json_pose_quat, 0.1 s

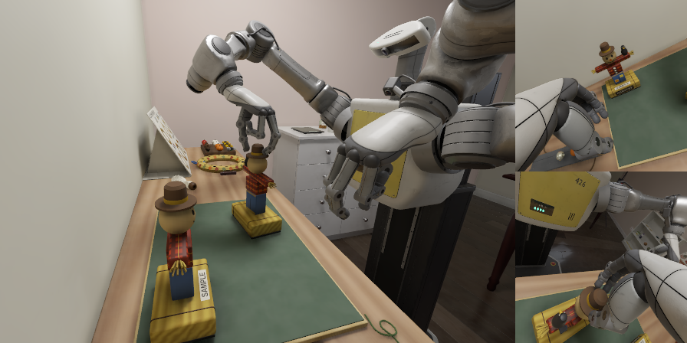R 477 -8 1024, -1 2 -100, -70 71 2, 39, tips 14 23 134, 26 79 136, 7 78 135, -11 44 69. L 422 284 1001, 1 -12 -99, -99 -14 0, 32, tips 15 -26 134, 26 -75 136, 7 -75 135, -11 -43 71. Base. Camera 665 553 1156, -31 -90 -31, -95 31 3
{"right": {"position": [0.477, -0.008, 1.024], "rotation": [0.000, 0.380, -0.925, -0.013], "gripper": 0.039, "thumb": [0.014, 0.023, 0.134], "index": [0.026, 0.079, 0.136], "middle": [0.007, 0.078, 0.135], "ring": [-0.011, 0.044, 0.069]}, "left": {"position": [0.422, 0.284, 1.001], "rotation": [0.043, 0.753, -0.655, 0.046], "gripper": 0.032, "thumb": [0.015, -0.026, 0.134], "index": [0.026, -0.075, 0.136], "middle": [0.007, -0.075, 0.135], "ring": [-0.011, -0.043, 0.071]}, "base": [0.000, 0.000, 0.000]}

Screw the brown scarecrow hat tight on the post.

{"right": {"position": [0.476, -0.006, 1.024], "rotation": [0.008, 0.586, -0.810, -0.010], "gripper": 0.040, "index": [0.026, 0.079, 0.135], "middle": [0.007, 0.079, 0.135], "ring": [-0.011, 0.044, 0.071]}, "left": {"position": [0.420, 0.285, 1.001], "thumb": [0.014, -0.026, 0.134]}}
